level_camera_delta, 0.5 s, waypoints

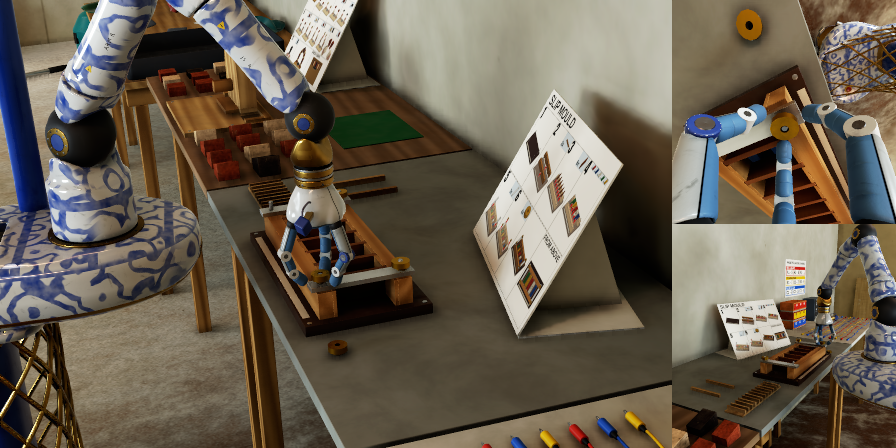R -70 689 1529, -1 100 0, -76 -1 65, 43, tips 0 -29 146, 25 15 147, -26 15 147. Base. Camera 1638, -2 37 93, 100 7 0

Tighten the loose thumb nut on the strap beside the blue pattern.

R499500500500501500486t500508498i490494497m510495497 B500500500
